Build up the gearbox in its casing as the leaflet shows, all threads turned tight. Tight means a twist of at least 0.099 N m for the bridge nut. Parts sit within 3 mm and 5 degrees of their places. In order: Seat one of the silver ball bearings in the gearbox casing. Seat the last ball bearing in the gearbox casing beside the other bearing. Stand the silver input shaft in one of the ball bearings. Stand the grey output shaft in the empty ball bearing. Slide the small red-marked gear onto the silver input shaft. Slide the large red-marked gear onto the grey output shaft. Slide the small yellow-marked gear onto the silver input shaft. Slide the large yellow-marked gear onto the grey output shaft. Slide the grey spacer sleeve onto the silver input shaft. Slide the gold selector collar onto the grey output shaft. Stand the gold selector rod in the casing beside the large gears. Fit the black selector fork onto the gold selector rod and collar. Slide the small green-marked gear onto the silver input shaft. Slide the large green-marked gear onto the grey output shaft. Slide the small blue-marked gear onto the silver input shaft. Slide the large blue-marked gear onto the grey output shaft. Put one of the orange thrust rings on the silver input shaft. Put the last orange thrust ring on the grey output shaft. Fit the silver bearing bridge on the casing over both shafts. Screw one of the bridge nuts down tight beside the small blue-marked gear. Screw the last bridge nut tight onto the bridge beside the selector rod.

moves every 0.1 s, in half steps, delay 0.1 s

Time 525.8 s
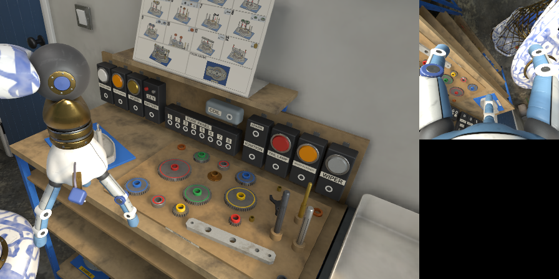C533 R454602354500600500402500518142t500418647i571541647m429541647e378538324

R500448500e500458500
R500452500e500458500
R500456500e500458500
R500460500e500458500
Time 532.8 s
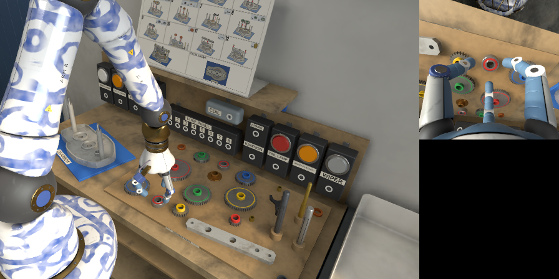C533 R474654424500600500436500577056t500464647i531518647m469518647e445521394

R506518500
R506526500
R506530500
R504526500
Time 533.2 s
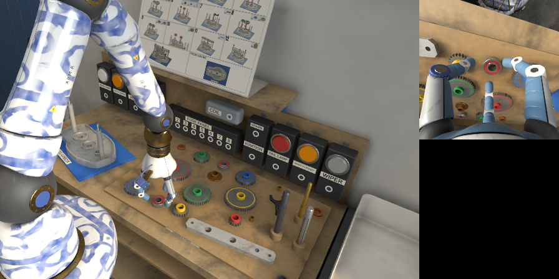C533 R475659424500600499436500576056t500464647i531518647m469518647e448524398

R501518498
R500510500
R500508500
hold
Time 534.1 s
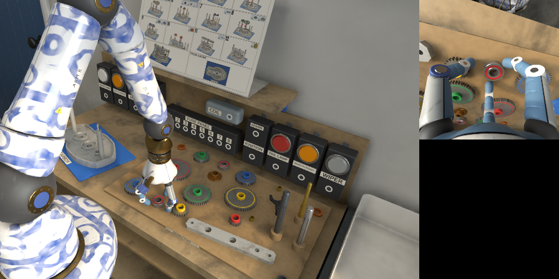C533 R476662424500600500436500577051t500466647i529517647m471517647e450526400

Rt500505500i495497500m505497500
Rt500505500i499499500m501500500
Rt500505500
Rt500505500
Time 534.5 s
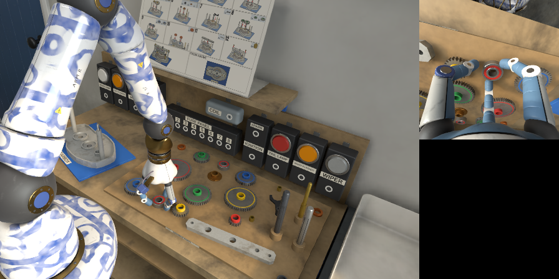C533 R476662424500600500436500577044t500472647i527515647m473515647e450526400

Rt500505500
Rt500505500
Rt500505500
Rt500505500
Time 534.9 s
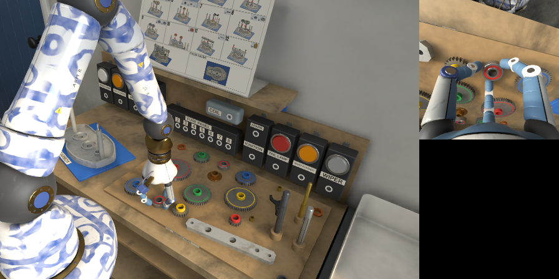C533 R476662424500600500436500577040t500478647i527515647m473515647e450526400

Rt500505500
Rt500502499i494497498m505497498
Rt500505497i489494496m511493496
Rt500509495i484491493m516491494
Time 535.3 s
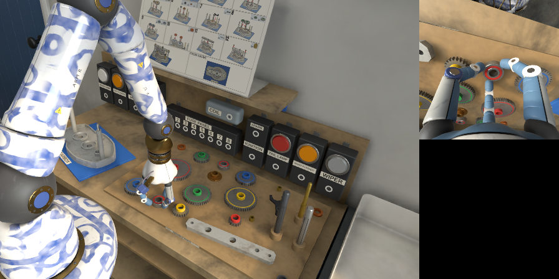C533 R476662423500600500436500577037t500482647i527515647m473516647e450526400

Rt500510495i484491493
Ri484492494
hold
hold
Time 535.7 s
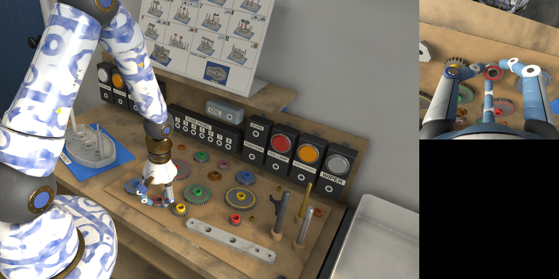C533 R476662424500600500436500577034t500483646i526514646m475514646e450526400

R498488499m515494494
R497474501
R490460513
R478450532500502500500
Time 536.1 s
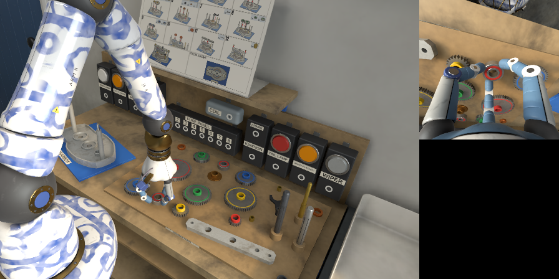C533 R475659424500600500436500576034t500483646i526514647m475514646e449524399

R461450553
R447454573500502500500
R440460584
R438466585502502501500
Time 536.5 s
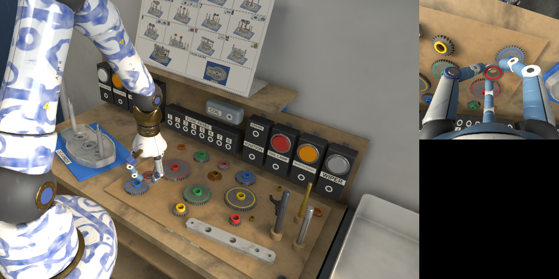C533 R465647439501600500437501577034t500483646i526514647m475514646e437521397

R438468585502504501500e461508523
R438470585e462512526
R437470587499502502500
R440470586
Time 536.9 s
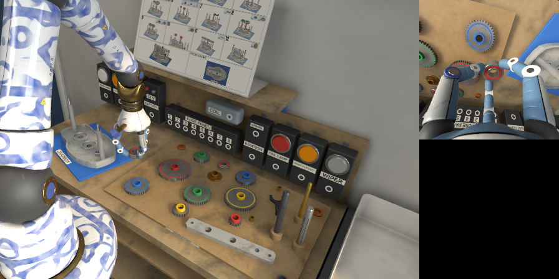C533 R453641456501600500438501579034t500483646i526514647m475514646e431522401

R440470584502502501500
R439470583502502501500
R439468583502502501500t500508496i484493494
R440468586502502501500
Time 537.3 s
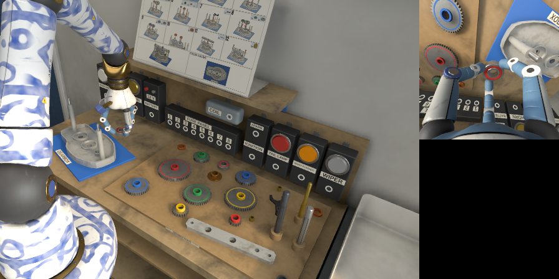C533 R439635474500600499440501580034t500483646i526514647m475514646e425526407

R440470586502504501500
R439472583
R433480581502502501500e469550546
R427494574502502501500
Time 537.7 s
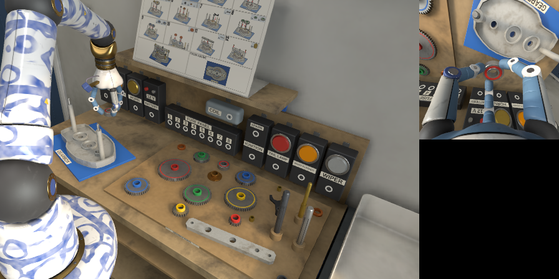C533 R426628493500600499442501581034t500483645i526514647m475514646e420535416

R420522554502502501500
R422550529502502501500i483494494m515495495
R426570502502502501500
R436578487502502501500
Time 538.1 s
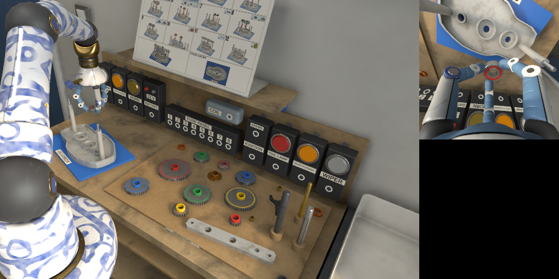C533 R409635503501600499443501582034t500483645i526515647m475515646e412547425

R449572482502502501500
R461556484
R475536488
R486520492
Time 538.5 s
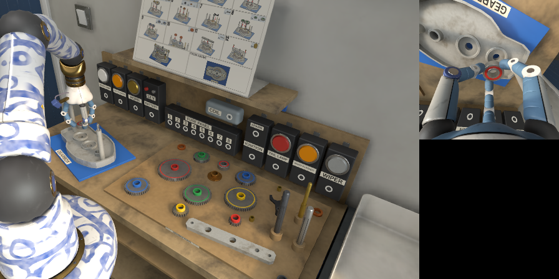C533 R398649499500600499444501583034t500483645i526515647m475515647e406551426

R493508497
hold
Rt500507497m516494494
hold
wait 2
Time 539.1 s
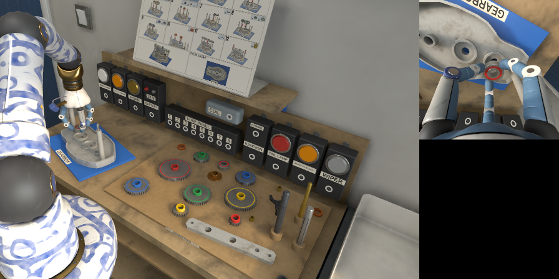C533 R397651499500600500444500583034t500483645i526515647m475515646e405552426

hold
R496520499506500502500
R492536499507500505500
R494526498505500504500
R500510500
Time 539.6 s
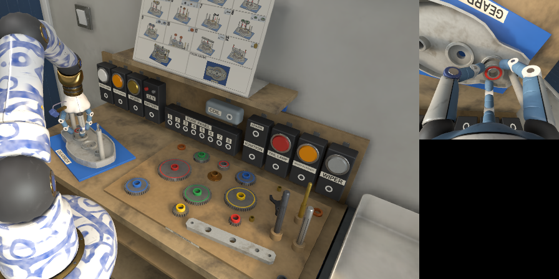C533 R396656499498600503444497583034t500483645i526515647m475515646e405552427

hold
R500500500
hold
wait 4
R500502500
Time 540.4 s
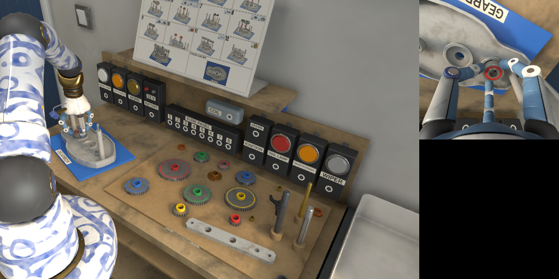C533 R396657499498600503444496583034t500483645i526515647m475515646e405553427

R500506500
R501510498
R501508498
hold
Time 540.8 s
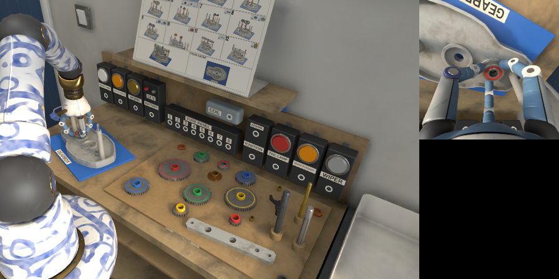C533 R396658499498600504444496583034t500483645i526515647m475515646e405553427

Rt500506498m517495494
hold
hold
Rt500503498i491497497m509497497
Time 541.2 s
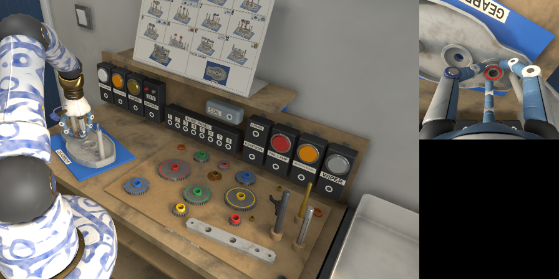C533 R396658499498600504444496583035t500483646i526515647m475515646e405553427

R500500500t500500499i499500500m500499500
Rt500499500i501500500m499500500
R500496500t500499500i501501500m499501500
R500484500t500498500i502501500m499502500
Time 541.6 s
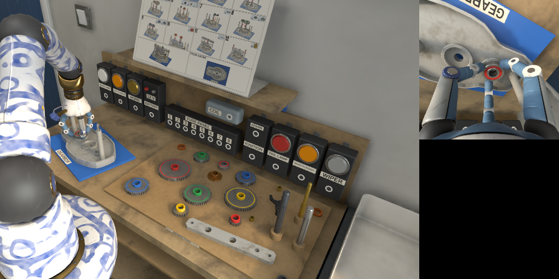C533 R396658499498600503444496583038t500481646i527515647m473515647e405553427

R503472497501500498500t500497500i502501500m498502500
R521462491500496496500t500487501i507504500m493504500
R542458487497490490500t500481501i511507500m489506500
R567466479495484485500t500479501i514508500m486508500e507470481
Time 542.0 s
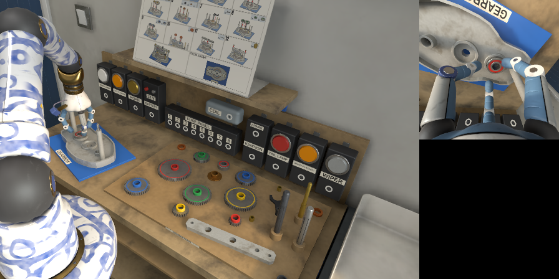C533 R399652497500600503442497581051t500472647i532518647m469518647e405550425

R585476472494480483500t500480500i515509500m484509500e509472482
R593482468494480483500t500482500i516509500m484509500
R595488467494480483500t500482500i516509500m484509500
R597492468492480482500t500482499i516509499m484509499
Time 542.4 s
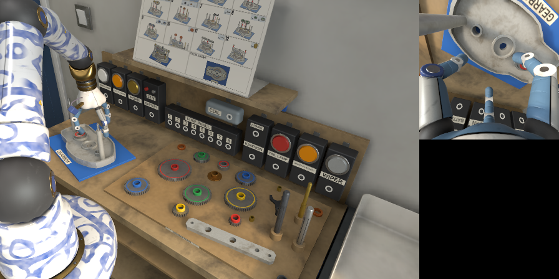C533 R420647490513599500430509571102t500444647i553530647m448530647e410542421

R595492467492480482500t500483499i515509499m484509499
R594492469492480482500t500482499i513508499m486508499
R597492468490480481500t500487501
R597492468490480481500
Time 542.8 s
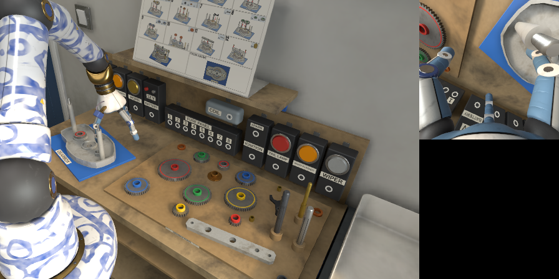C533 R442645483526597498422522558142t500421647i570540646m429541646e415538419

R595492467490480481500t500497500
R598490466488480482500e510494496
R594490469488482482500
R594492469488482482500
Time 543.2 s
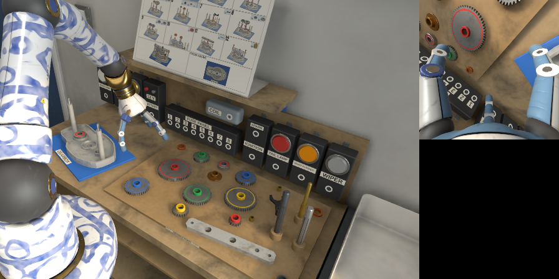C533 R463643476539592495418537544142t500418647i571541646m429541646e418536417

R595494467488482482500
R595492467486482481500
R594492469485482483500
R595492467485482483500
